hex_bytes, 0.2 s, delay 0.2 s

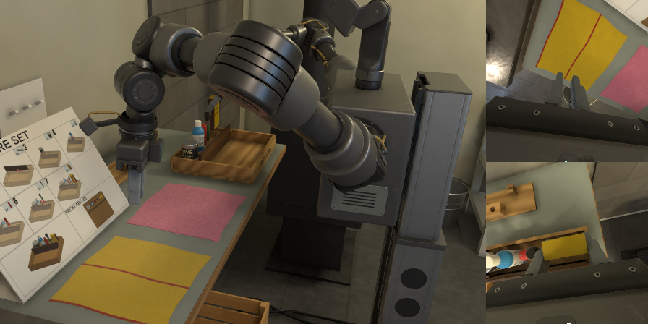R -93 493 1606, -55 82 15, 26 0 96, 53. L -187 415 781, -8 100 0, 4 0 100, 14. Base. Camera 638, 1 40 92, 100 -3 0

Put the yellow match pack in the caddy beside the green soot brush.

7F97FE8108008008008BF800800800800800800DE4800800800
